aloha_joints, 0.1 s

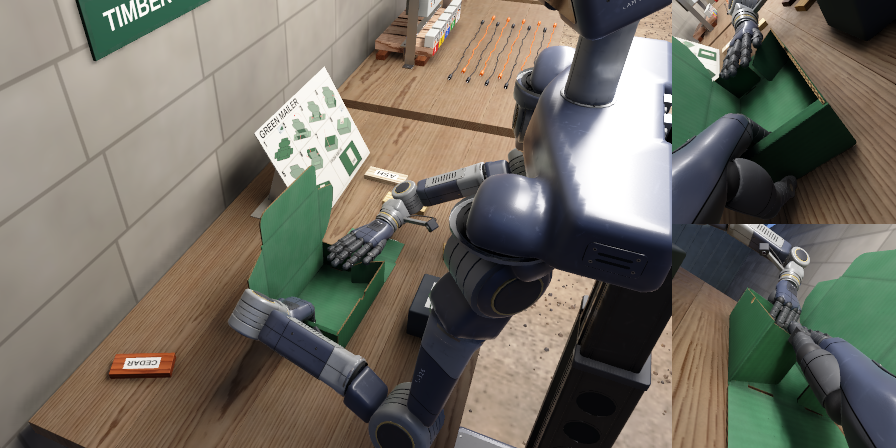R joints 81 40 -109 69 130 -62 -111, 398 -138 855, 13 60 -79, 25 75 61, 27, tips 49 106 75, 26 141 100, 4 154 102, -17 145 97, -39 124 84. L joints 39 22 -49 82 56 -89 -80, 424 107 872, 0 -5 -100, 1 100 -5, 4, tips 15 -40 122, 20 -59 125, 4 -60 124, -12 -62 121, -28 -62 110. Torso joints 685. Base. Camera 50 733 1767, 33 -70 -63, -91 -42 -1
[0.686, 0.380, -0.849, 1.424, 0.975, -1.553, -1.390, 0.04, 0.015, -0.040, 0.122, 0.020, -0.059, 0.125, 0.004, -0.060, 0.124, -0.012, -0.062, 0.121, -0.028, -0.062, 0.110, 1.414, 0.693, -1.904, 1.200, 2.273, -1.077, -1.937, 0.28, 0.049, 0.106, 0.075, 0.026, 0.141, 0.100, 0.004, 0.154, 0.102, -0.017, 0.145, 0.097, -0.039, 0.124, 0.084, 0.685, 0.000, 0.000, 0.000]

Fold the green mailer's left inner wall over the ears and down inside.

[0.688, 0.384, -0.845, 1.417, 0.975, -1.553, -1.394, 0.00, 0.017, -0.059, 0.114, 0.020, -0.042, 0.118, 0.005, -0.053, 0.121, -0.012, -0.061, 0.121, -0.028, -0.060, 0.109, 1.399, 0.691, -1.903, 1.184, 2.265, -1.069, -1.931, 0.30, 0.051, 0.104, 0.076, 0.027, 0.144, 0.096, 0.004, 0.154, 0.102, -0.018, 0.145, 0.097, -0.040, 0.122, 0.087, 0.685, 0.000, 0.000, 0.000]
